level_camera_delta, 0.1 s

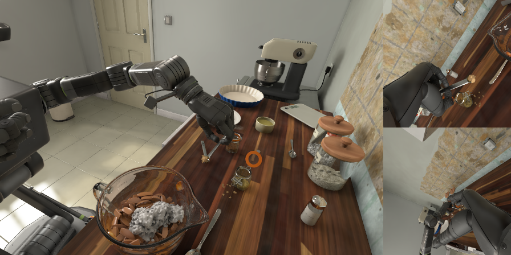R -231 97 193, 34 -7 94, 94 12 -33, 96, tips 15 -12 123, 21 106 124, 4 106 125, -13 107 122, -28 104 102. L 95 308 412, 41 91 -4, -65 32 69, 0, tips 18 -34 107, 19 -55 109, 6 -44 66, -10 -41 59, -22 -41 53. Camera 1385, 3 54 84, 100 -5 0

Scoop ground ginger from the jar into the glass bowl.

R500500500500500500500 L461484477509515507499t500496498i500503498m500500500r500500501l500500500
